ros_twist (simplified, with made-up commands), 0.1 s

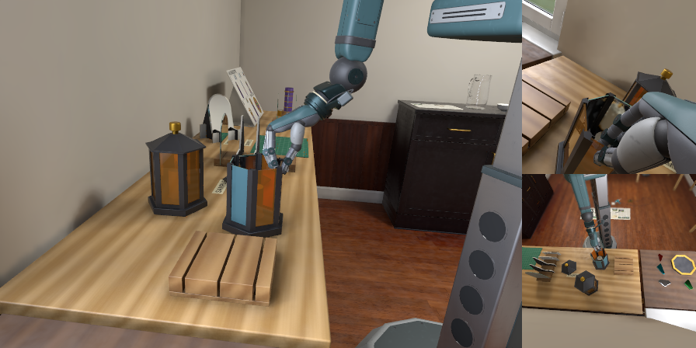R 71 541 891, -24 15 -96, 39 92 5, 0, tips 15 42 124, 21 52 125, 4 53 126. Base. Camera -603 789 1123, 90 -28 -33, -28 -96 5

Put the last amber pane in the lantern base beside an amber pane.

twist: {linear: {x: -0.003, y: -0.002, z: 0.005}, angular: {x: 0.00, y: 0.00, z: 0.00}}
gripper: {position: 0.000}
thumb: {thumb_x: -0.024, thumb_y: -0.186, thumb_z: 0.100}
index: {index_x: 0.010, index_y: 0.115, index_z: 0.060}
middle: {middle_x: -0.003, middle_y: 0.080, middle_z: 0.045}
cmd_vel: {linear: {x: 0.000, y: 0.000}, angular: {z: 0.00}}
